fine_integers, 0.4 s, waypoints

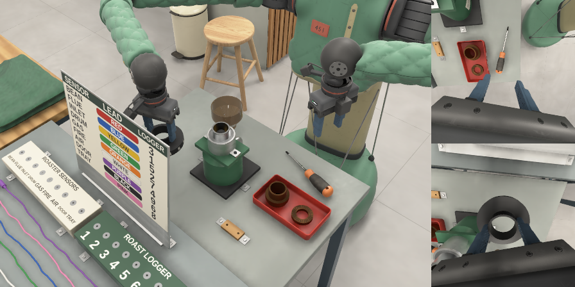R 766 -226 168, 1 1 -100, 15 -99 -1, 57. L 568 164 222, 0 0 -100, -89 45 0, 54. Camera 1343 394 989, -55 -42 -72, -56 83 -5
76623,-22603,16830,-31273,-2324,-87,5736,56798,16354,22233,16399,-26763,25,5391

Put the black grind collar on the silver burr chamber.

73276,-17039,24251,-30875,-5730,30,4747,56806,16349,22171,16394,-26763,23,5391
